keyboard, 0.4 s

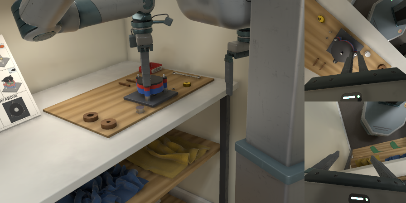R 295 454 1152, 0 100 0, -89 0 -45, 128. L -46 395 1112, 0 100 0, 11 0 -99, 17. Base. Camera 486, -3 39 92, 100 7 0

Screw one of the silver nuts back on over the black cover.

L> e46 x17
